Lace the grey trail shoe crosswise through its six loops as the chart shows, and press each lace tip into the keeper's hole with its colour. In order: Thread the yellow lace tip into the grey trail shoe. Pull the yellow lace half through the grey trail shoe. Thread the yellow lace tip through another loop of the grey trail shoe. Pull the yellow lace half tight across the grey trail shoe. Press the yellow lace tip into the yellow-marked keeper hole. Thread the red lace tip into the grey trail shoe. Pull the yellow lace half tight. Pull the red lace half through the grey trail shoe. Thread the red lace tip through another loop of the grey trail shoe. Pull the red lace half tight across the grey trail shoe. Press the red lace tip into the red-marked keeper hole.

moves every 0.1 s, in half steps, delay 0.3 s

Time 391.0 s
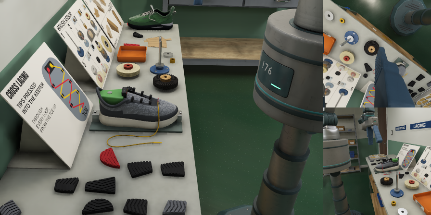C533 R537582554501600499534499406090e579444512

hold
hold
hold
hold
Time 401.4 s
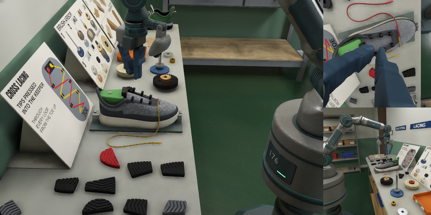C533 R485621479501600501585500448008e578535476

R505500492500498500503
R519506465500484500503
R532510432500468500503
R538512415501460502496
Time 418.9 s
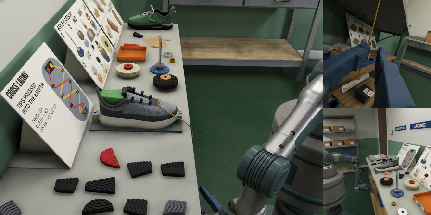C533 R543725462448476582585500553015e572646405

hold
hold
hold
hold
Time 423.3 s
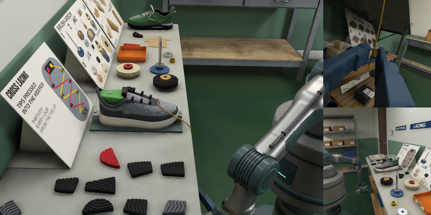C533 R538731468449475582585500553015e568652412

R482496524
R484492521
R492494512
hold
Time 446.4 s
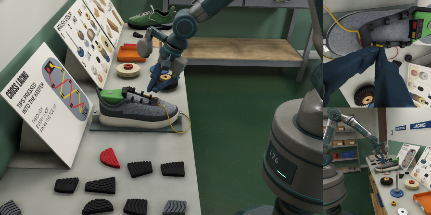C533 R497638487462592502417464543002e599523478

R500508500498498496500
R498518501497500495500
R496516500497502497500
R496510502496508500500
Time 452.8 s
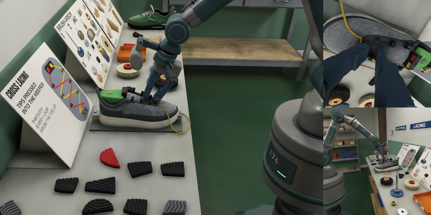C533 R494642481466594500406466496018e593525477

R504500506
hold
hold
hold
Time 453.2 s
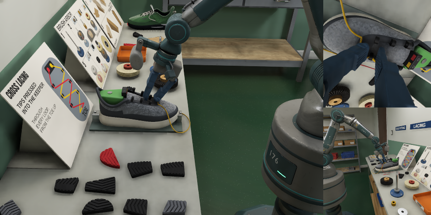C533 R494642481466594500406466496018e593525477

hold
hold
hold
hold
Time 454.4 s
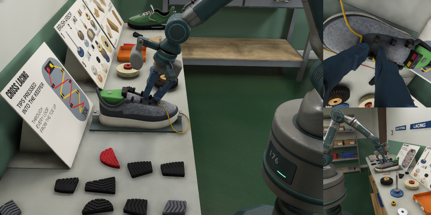C533 R494642481466594500406466496018e593525477

hold
hold
hold
R504498500
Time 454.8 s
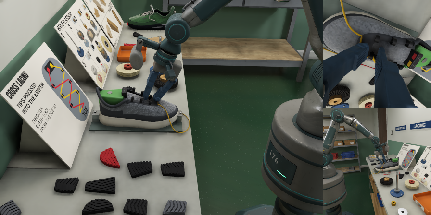C533 R494642481466594500406466496018e593525477

hold
hold
hold
hold
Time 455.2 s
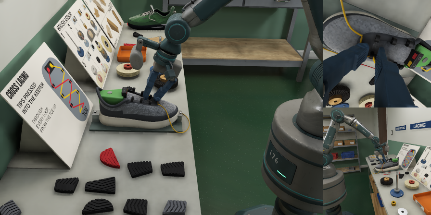C533 R494642482466594500406466496018e593525477

hold
hold
hold
R500496500
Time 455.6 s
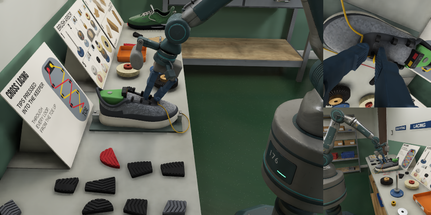C533 R494642482466594500406466496018e593525477

R498496502
hold
R500498502
hold
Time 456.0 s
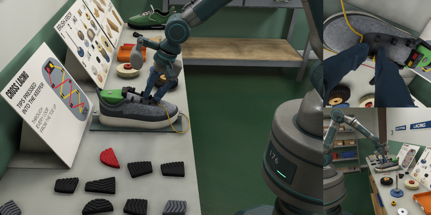C533 R494642482466594500406466496018e593525477

hold
R502498500
R506498500
R510498500
R510498502
R508498504
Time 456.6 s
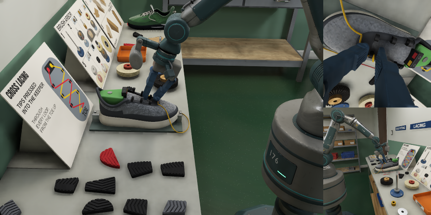C533 R494642482466594500406466496018e593525477

R506498508
R506498512
R506500512
R506500512
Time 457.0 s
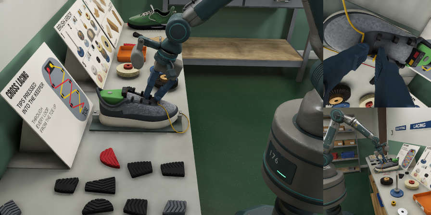C533 R494642483466594500406466496018e594525477

R508500514
R508500514
R508500514
hold
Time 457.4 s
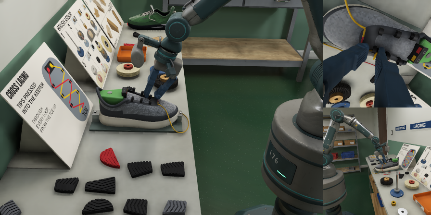C533 R494642485465594500406465496018e594525478

hold
hold
hold
R502498490
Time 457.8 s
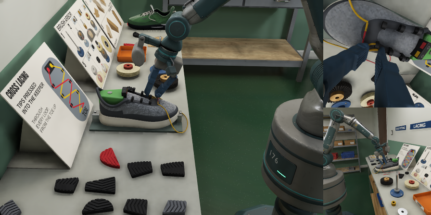C533 R495642488466594500406466496018e594525479

R501496478
R501496468500502500500
R501496468500504500500
R505498478
R508500490498502500500
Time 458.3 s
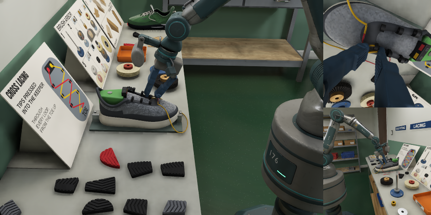C533 R494642486466594500406466496018e593525478

hold
hold
R508502502
R508502506
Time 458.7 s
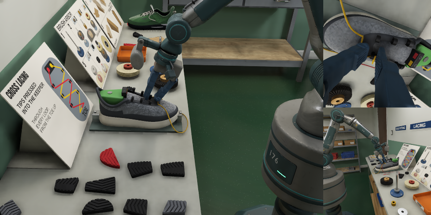C533 R494642482466594500406466498018e594525477

R508502510
R508502512
R508502514
R508502514
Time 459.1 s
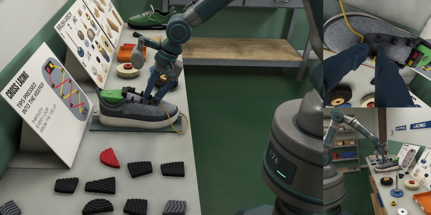C533 R494642482465594500406465498018e594525477

R508502514
R508500514
R506500516
R506500516
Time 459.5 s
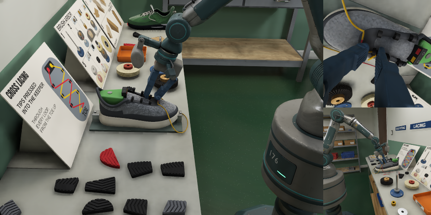C533 R494642484465594500406465499018e594525478

R506500512
hold
hold
hold
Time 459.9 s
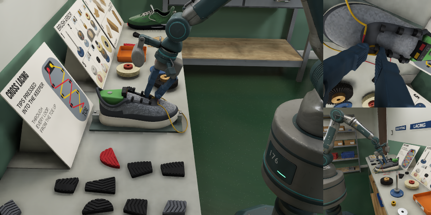C533 R495642487465594500406465499018e594525479

hold
R506498504
R506498506
R508496508
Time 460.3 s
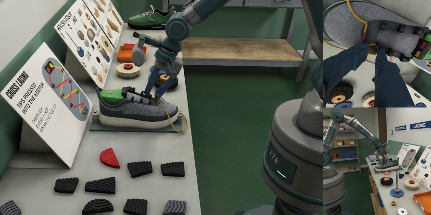C533 R495642487465594500406465499018e594525479

hold
hold
hold
R504496504
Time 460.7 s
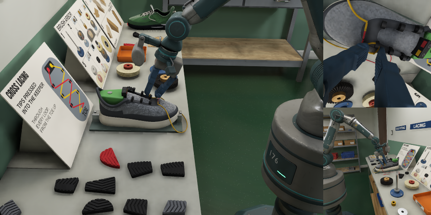C533 R495642488466594500406466499018e594525479

R500494506
R500486508504500496500
R500482510506500492500
R498486518516504478500
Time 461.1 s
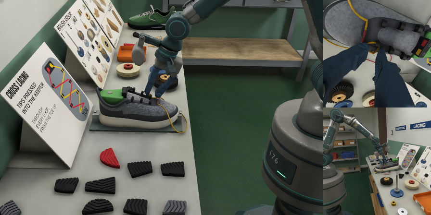C533 R495642489466594500406466499018e594525480

R496494528526506464500
R492498532532508458500
R494496530532508460500
R498496520522504476500
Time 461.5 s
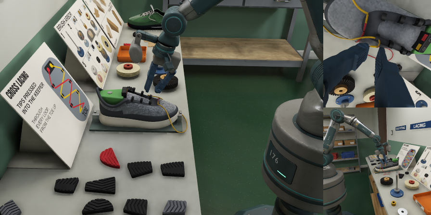C533 R494639491473596505404473498018e591526479

hold
hold
hold
R506514494498508482495
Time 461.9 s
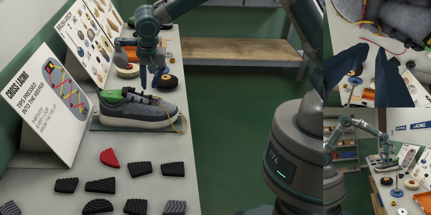C533 R492639497499597525400500499018e579534477

R510530490498516466500
R510538488498518460500
R514532488497516464500
R516526493497510478500
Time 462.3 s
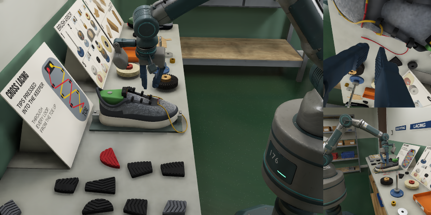C533 R493640497505597526400505502018e576536477

R514524497
R510516495
R504510492
hold
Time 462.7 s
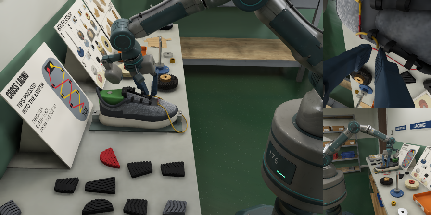C533 R495648495531593522405529512013e563549477

hold
R504504492500500500487
hold
hold
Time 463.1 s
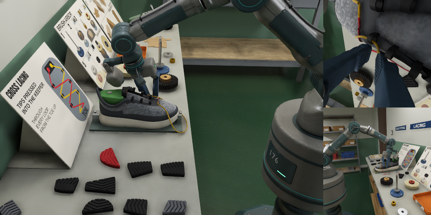C533 R496650495531592522405529512013e562550477

hold
R492504492
hold
hold
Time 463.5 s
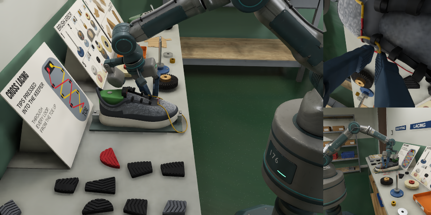C533 R498650495532592522405530511003e562550477

hold
R498492496
R496484500
R494476504
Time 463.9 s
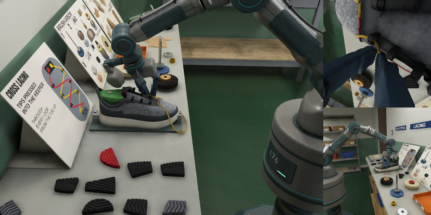C533 R496650495532592522405530512003e562550477

R497474510
hold
hold
hold
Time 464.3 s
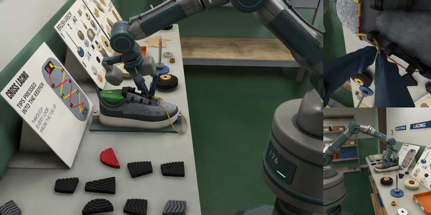C533 R495648495531592522405529512003e562550478

hold
R504496500
hold
hold
hold
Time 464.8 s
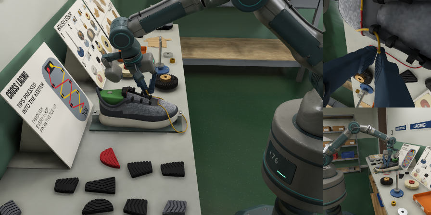C533 R495646497531592522405529512003e563549478

R502498498
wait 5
R502468492487486515500
R501438484474474529500
R506420480469468537500
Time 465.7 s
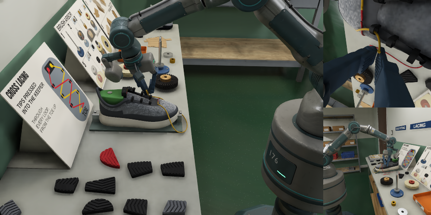C533 R495646497531592522405529512003e563549478

R507426478469466533500
R512430473476450522500
R523432469486432510500
R530434462495420503500
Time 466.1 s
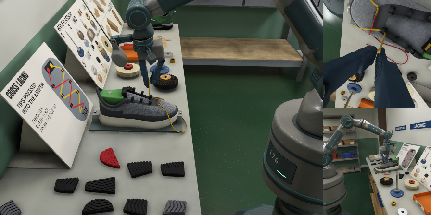C533 R495634493509599508401510490003e576537480

R535438462500416500500
R539440463501414498500
R541444464500414497500
R547448468500414497500
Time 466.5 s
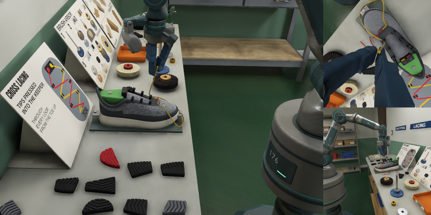C533 R499622488499600500415500448003e589527479

R550454470501414497500
R554458472501414497500
R550462475502420498500
R533476484500450500500
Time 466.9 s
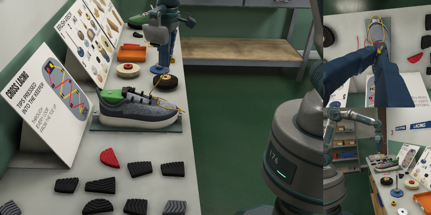C533 R507610480499600500463500407003e600522476

R512490495500482500500
hold
R500498500
hold
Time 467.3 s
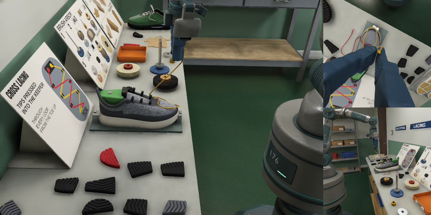C533 R517603475499600500517501402003e610518474

R504496499500500500500
hold
hold
R542520505524482488500
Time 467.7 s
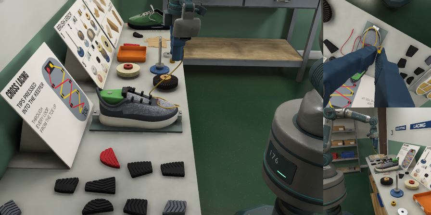C533 R517603476500600501518501402003e610518474

R579542512548466478500
R592550512561458475500
R585550515562458473500
R571558516562458472500
R560568513560458472500
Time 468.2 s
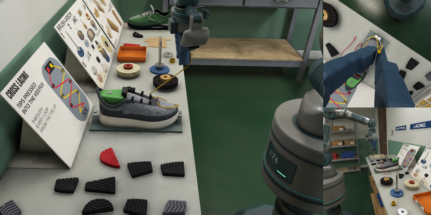C533 R525608477506598518530515406003e612518472

R549574513559458471500
R542576512559458471500
R533580511559458473500
R527582510557460475500
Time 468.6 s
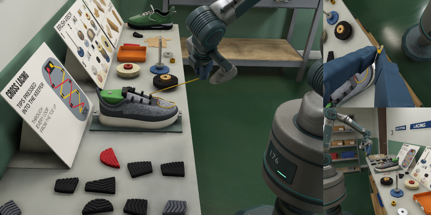C533 R539619480511581557559541430003e609519464

R518586510549466478500
R510590507541470482500
R500596507537472481500
R494598506535474482500
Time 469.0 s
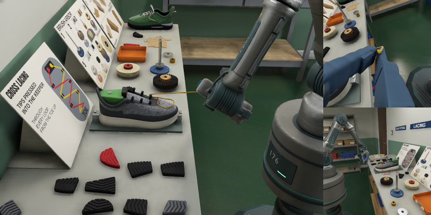C533 R547638483499541591586548480003e591530447

R491600506536474484500
R493600505536472484500
R491598505536472483500
R488594505534474484500
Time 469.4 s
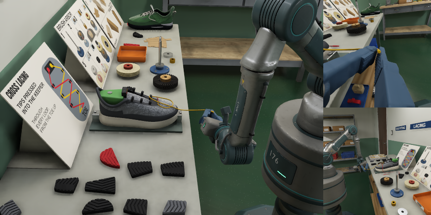C533 R547659485482513598592536512003e570557429

R477590503528478485500
R468586504523482489500
R459580504518486491500
R455574503516488491500
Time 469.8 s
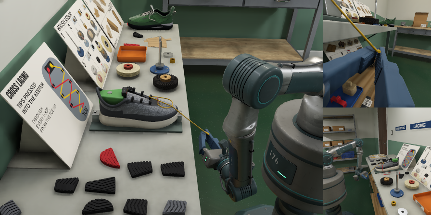C533 R544680485463489592591518538003e557593419

R456568503512490493500
R459562503511490494500
R468554502
R480546501
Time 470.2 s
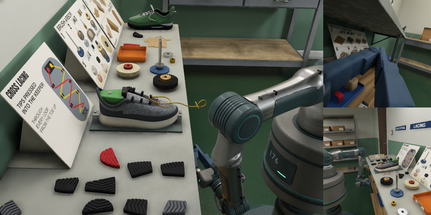C533 R536698485453478585587505549000e552619422

R490526501
hold
hold
hold
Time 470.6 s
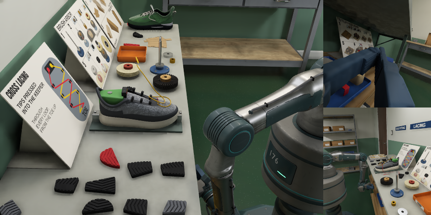C533 R529711485449475582585500553000e551633427

hold
hold
R499498502
hold
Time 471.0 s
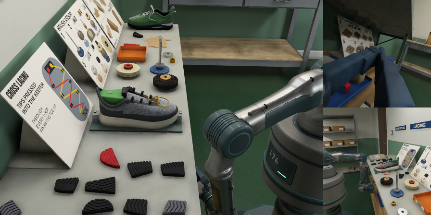C533 R528712486449475582585500553000e551634427

hold
hold
R530478484500500500514
R558460466500500500513
